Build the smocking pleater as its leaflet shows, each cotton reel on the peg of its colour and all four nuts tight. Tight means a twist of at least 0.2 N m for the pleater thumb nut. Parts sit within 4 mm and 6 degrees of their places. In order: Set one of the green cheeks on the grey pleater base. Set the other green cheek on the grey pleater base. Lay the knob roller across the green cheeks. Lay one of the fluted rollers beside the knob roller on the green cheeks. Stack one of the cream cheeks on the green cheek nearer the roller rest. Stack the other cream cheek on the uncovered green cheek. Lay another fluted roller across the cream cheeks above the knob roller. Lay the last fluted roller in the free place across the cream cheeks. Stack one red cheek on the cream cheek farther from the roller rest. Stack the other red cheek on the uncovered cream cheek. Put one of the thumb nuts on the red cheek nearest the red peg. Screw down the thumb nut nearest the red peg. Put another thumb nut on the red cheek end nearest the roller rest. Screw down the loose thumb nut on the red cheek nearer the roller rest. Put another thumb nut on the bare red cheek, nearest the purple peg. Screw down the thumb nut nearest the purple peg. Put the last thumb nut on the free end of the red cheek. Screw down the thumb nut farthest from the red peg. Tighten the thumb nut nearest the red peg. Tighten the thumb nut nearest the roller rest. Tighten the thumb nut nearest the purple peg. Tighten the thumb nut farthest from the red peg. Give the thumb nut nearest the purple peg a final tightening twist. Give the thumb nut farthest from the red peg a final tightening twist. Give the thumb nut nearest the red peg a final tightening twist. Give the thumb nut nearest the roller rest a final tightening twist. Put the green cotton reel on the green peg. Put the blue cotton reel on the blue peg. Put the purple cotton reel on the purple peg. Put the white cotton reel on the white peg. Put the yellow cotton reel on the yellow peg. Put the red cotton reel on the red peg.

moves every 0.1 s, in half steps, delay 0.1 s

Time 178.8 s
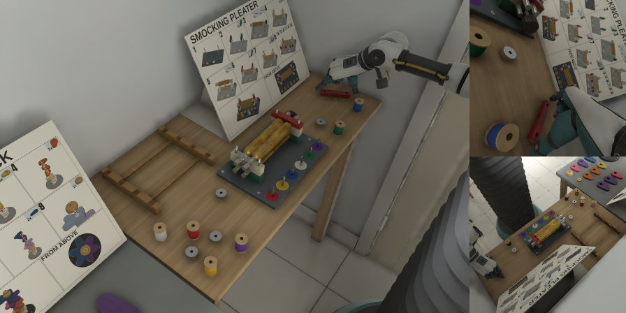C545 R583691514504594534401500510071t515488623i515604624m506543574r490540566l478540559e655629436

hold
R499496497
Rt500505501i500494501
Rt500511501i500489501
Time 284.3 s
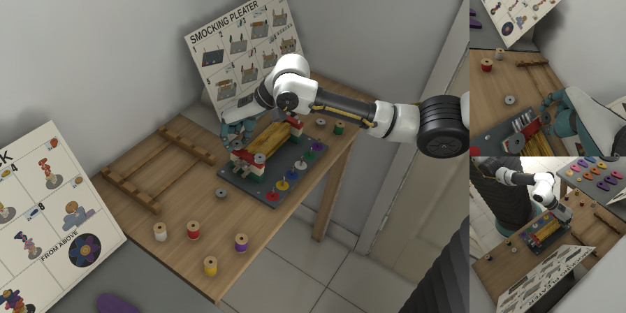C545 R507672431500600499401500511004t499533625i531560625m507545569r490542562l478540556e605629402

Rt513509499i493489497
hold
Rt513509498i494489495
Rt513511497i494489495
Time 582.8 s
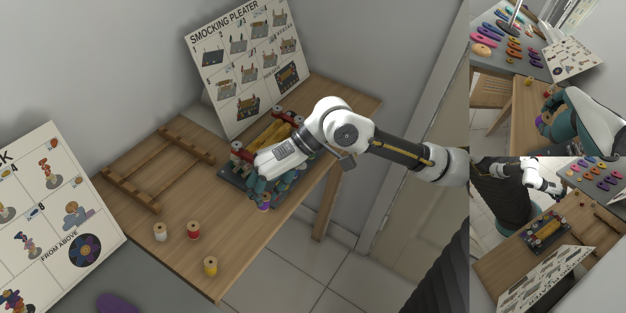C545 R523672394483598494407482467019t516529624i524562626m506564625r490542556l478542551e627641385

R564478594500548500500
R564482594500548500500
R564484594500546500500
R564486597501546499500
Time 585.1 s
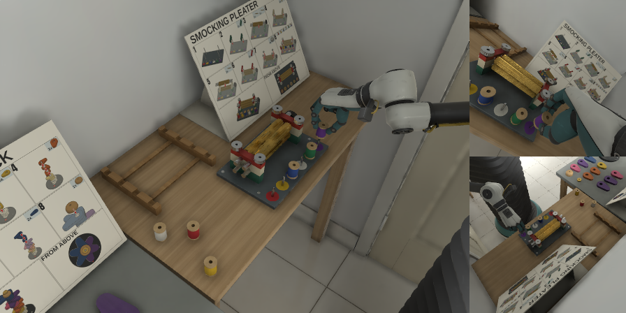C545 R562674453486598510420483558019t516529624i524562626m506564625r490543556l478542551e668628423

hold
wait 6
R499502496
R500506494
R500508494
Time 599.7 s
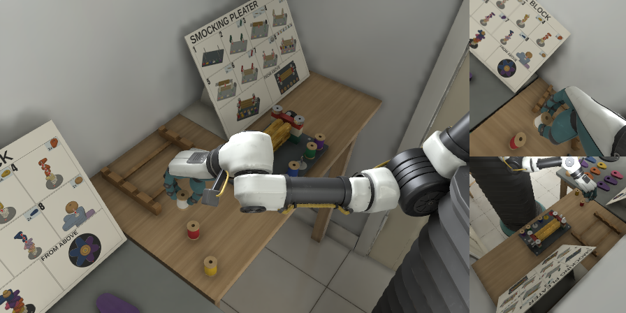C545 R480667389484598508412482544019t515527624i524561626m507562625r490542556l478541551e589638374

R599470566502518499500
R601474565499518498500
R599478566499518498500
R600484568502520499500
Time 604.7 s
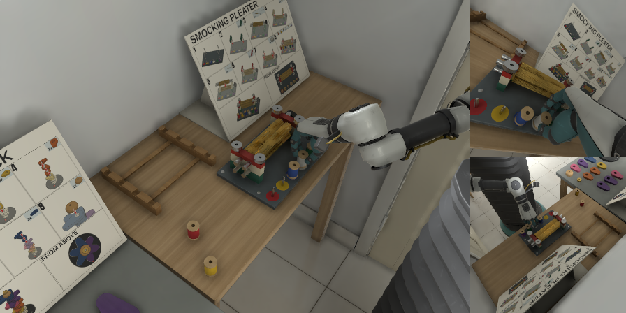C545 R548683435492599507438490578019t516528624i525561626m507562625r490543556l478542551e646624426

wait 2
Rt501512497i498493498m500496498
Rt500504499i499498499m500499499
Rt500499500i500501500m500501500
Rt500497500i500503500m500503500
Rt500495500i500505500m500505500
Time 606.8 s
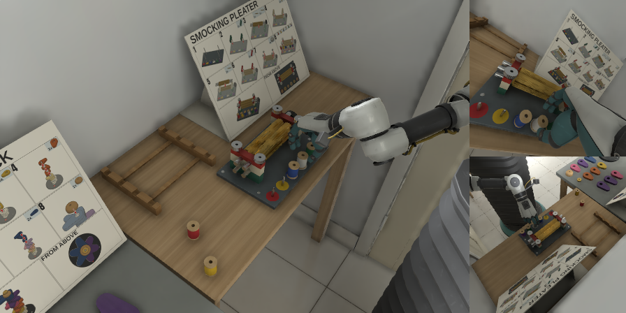C545 R547677434491599506436490576039t515520624i524574626m507574625r490540566l479540559e646622428

R449452426503458501500
R441472416503452501500
R438484414501448502500
R438492415501448502500
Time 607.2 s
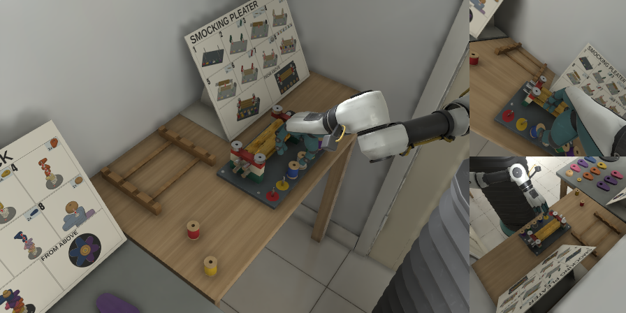C545 R537669419490599505417488554040t515519624i524574626m507574625r490540566l479539560e642628422

R440498414501450502500
R441502416502450503500
R440506414502450503500
R441508416501450502500
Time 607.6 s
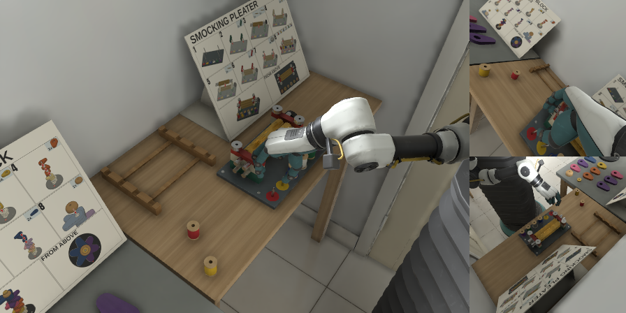C545 R525669403487599502404487523040t515519624i524574626m507574625r490540566l479539560e635638407

R438508415499448503500
R439508417499448503500
R442510418499450503500
R441510416501450502500
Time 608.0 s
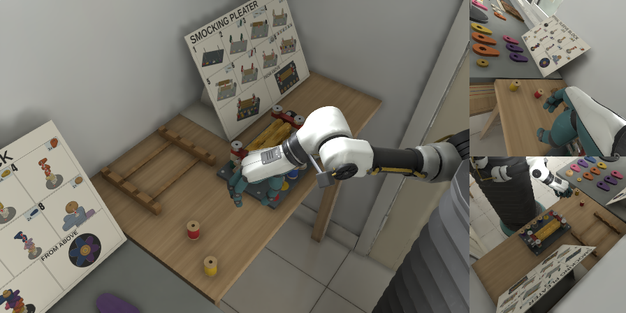C545 R513671386485599497402485488040t515519624i524574626m507574625r490540566l479539560e623642395

R441512416501450502500
R442512418499450503500
R447512422499452503500
R453510432499460503500
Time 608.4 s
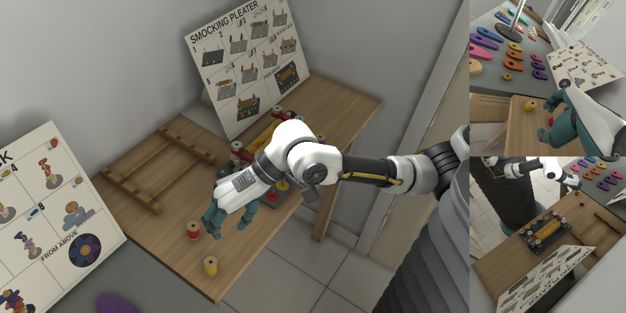C545 R502674369486599493412484456040t515519624i524574626m507574625r490540566l479539560e609643386

R463510447499468503500
R476510465498478501500
R489510481498488501500
R497508490
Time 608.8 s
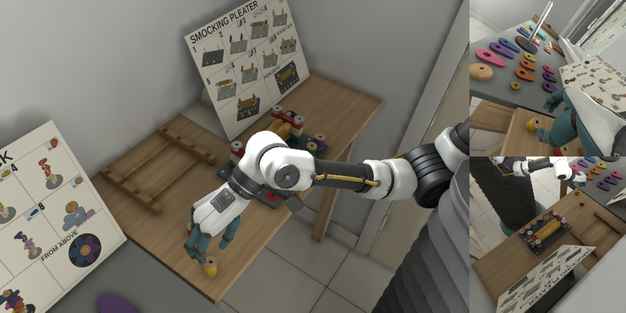C545 R494677360487599489423483439040t515519624i524574626m507574625r490540566l479539560e598641381

hold
hold
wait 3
R504496500
R505496502
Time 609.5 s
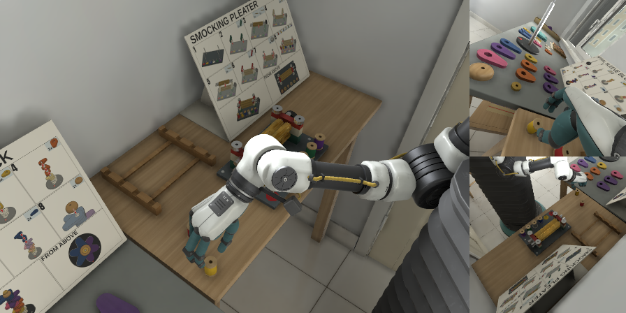C545 R494678359486598489423482439040t515519624i524574626m507574625r490540566l479539560e597641380

hold
R502498499
hold
hold
hold
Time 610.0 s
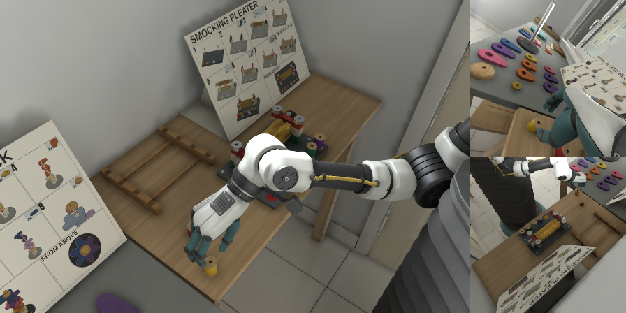C545 R495678360486598489423482439040t515519624i524574626m507574625r490540566l479539560e597641381

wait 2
R500518500
R500538500
R500544500
R500534500
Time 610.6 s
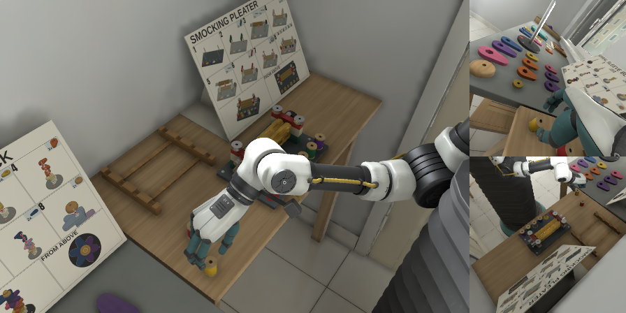C545 R495682360486598489423482439040t515519624i524574626m507574625r490540566l479539560e597641381

R502520499
hold
hold
Rt500505500i500494500m500495500
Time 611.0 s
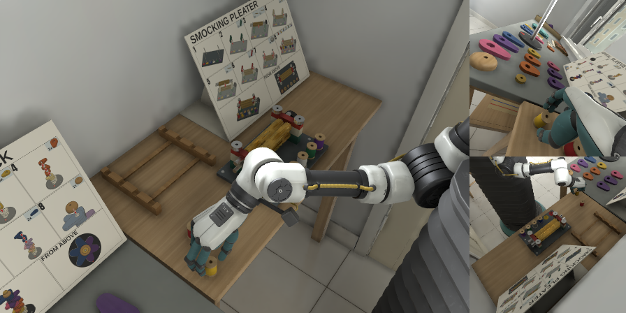C545 R494687360486598489423482439040t515519624i524574626m507574625r490540566l479539560e597641381

hold
Ri500494500m500495500
Rt500504500i500494500m500495500
Rt500504500i500494500m500495500
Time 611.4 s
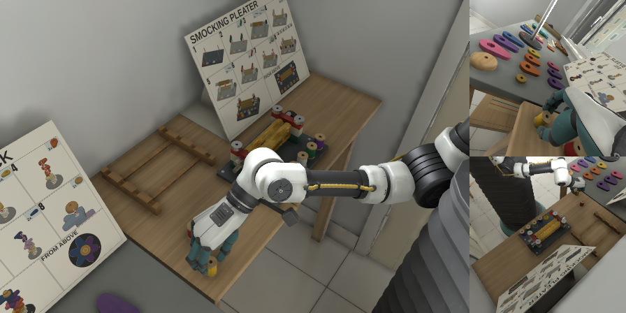C545 R495687360486598489423482439030t515524624i524568626m507569625r490540566l479539560e598641381

Rt500504500i500494500m500495500
Rt500504500i500493500m500495500
Rt500499500i500499499m500495500
Rt500504499i499497499m500499499
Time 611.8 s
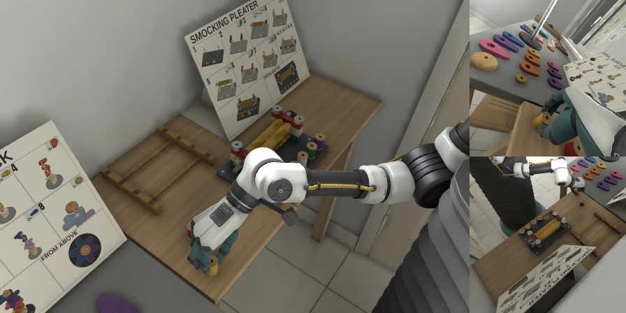C545 R495687360486598489423482439022t515526625i524563626m507564626r490540566l479539560e598641381

Rt501510497i499495498m499498498r500501498l500501498
Rt502515496i499493498m499496498r500500497l501500497
Rt501511497i499494498m500496498r500500497l501500497
Rt501510498m500496499r500500497l501501497
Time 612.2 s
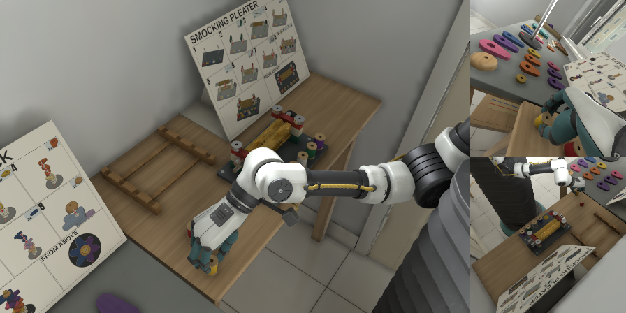C545 R495687360486598489423482439020t515528624i524562626m506563625r490540564l479539558e598641381

Ri499493498r500500497l501500497
Rt501511498r500500497l500500498
Rr500500497l500500498
Rm500496498l500500498
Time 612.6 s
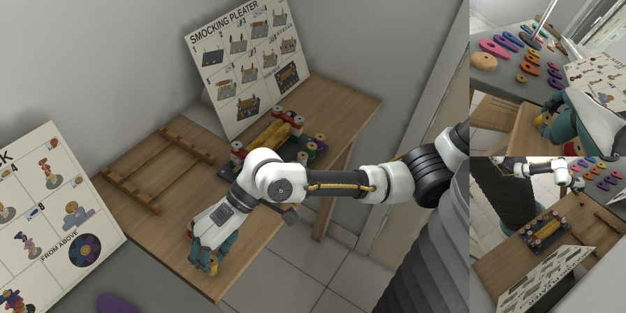C545 R495687360486598489423482439020t515527624i524562626m506563625r490540560l479539555e598641381

Rt502512497r500501497l500501498
R503488501l500501498
R507474508500504500500t502513497
R521462525500514500500i498493498r499501499l500501499
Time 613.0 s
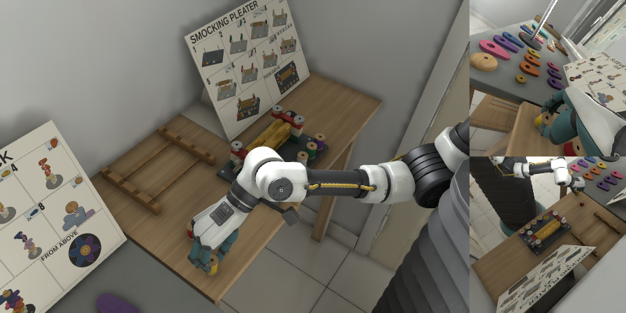C545 R495686360486598489423482439019t515528624i524562626m506563625r491541557l479540552e598641381

R539458549500528500500i498492498m500495499
R556460572502538499500
R563466584500544500500t502514496i499491497m500494498r500502499
R565470587500546500500
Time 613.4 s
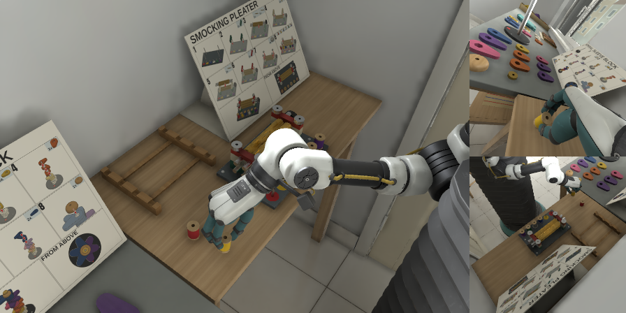C545 R503678371485599492412483455019t515528624i524562626m506563625r490542556l478541551e607643386

R565474587500548500500l500501500
R565476587502548499500
R566480589502548499500
R566482589502548499500
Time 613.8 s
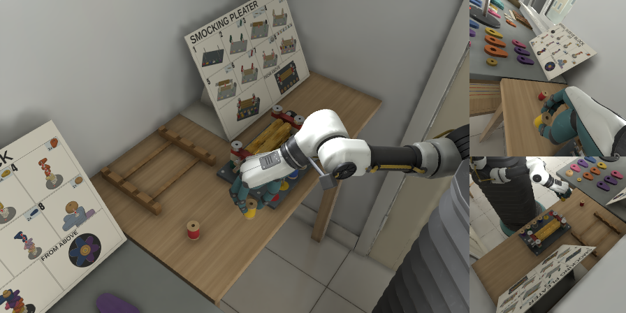C545 R516674389483598497402483486019t515528624i524561626m506562625r490543556l478542551e624642398

R564484590501548502500
R562488586500548500500
R560494581502546499500
R551502570502540499500
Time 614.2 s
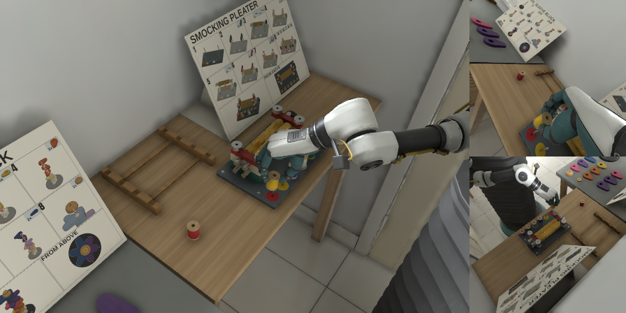C545 R529671407483598502403482518019t515528624i524561626m507562625r490543556l478542551e638634413

R537510553502530499500
R522514531500518500500
R511514515500510500500
R502512503502504499500
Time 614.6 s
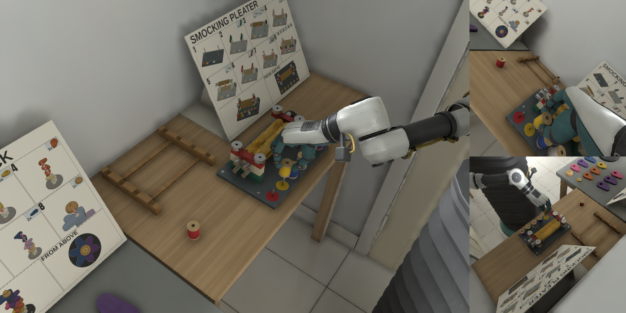C545 R536673417483598506408482535019t515528624i524561626m507562625r490543556l478542551e645627423

R499506498
hold
hold
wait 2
R496498497
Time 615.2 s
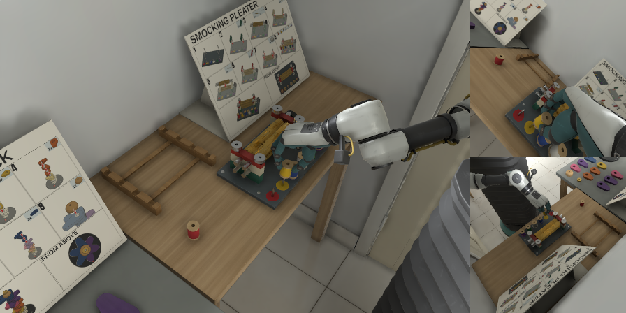C545 R536674417484598507408482536019t515528624i524561626m507562625r490543556l478542551e645627422

hold
R496498497
hold
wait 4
R498500497498500497500
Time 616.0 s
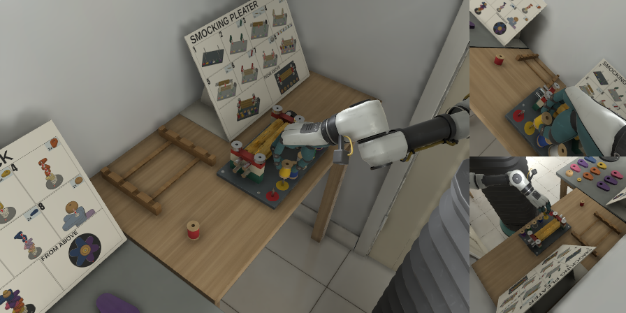C545 R536674417484598507408482536019t515528624i524561626m507562625r490543556l478542551e645628421

R495502496493500492500
R494504497493500492500
R496506497
R498510497499500498500
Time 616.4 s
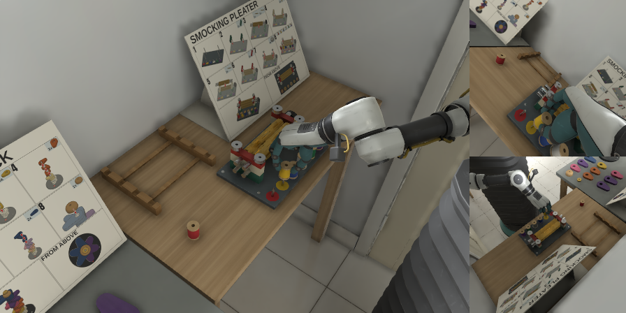C545 R535675417487599503408487537019t515528624i524561626m507562625r490543556l478542551e643628423

R498510497
R498508497
R499508498
R499510498
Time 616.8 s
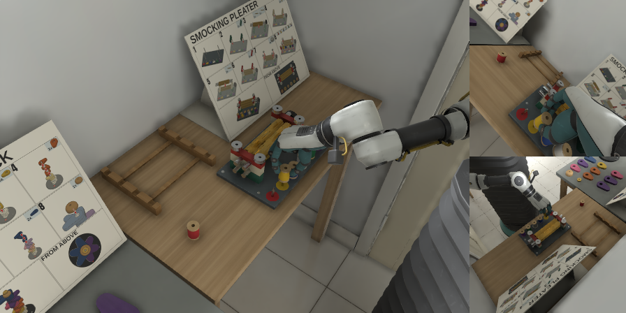C545 R535678417488599503408488537019t515528624i524561626m506562625r490543556l478542551e643629421

R499510498
R499510498
R499508498
R499508498
